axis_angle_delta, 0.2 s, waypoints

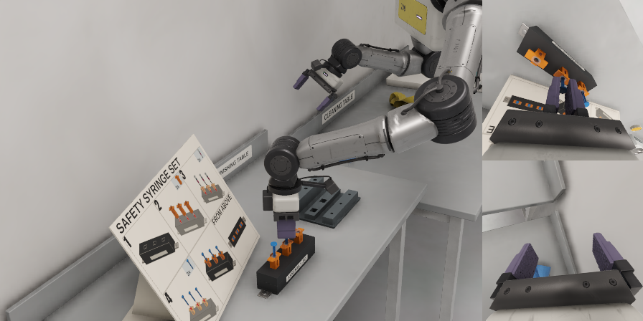R 314 -238 151, 67 0 -74, 58 -62 52, 94. L 504 453 105, 0 0 -100, 13 99 0, 13. Base. Camera 682 1614 837, -7 -90 -43, -99 10 -5

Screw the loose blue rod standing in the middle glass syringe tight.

left position: 0.0 0.0 0.0; rotation: 0.00 0.00 1.00 6.0; gripper: 2.8
base: 0.0 0.0 0.0
